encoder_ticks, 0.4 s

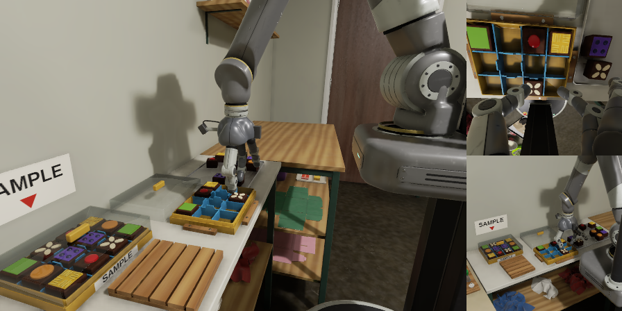R joints -13 21 -10 132 -5 32 81, 452 17 72, 1 -4 -100, 3 -100 4, 51, tips 0 -38 176, 30 119 162, 0 36 178, -30 119 162. Torso joints 706. Camera 241 657 336, 31 -91 -28, -95 -32 0
1904,2289,1938,3545,1991,2409,2973,51,0,-38,176,30,119,162,0,36,178,-30,119,162,706

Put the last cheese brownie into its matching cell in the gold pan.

2061,2342,1937,3428,1988,2480,2769,52,0,-39,175,30,125,157,0,36,178,-30,124,157,706
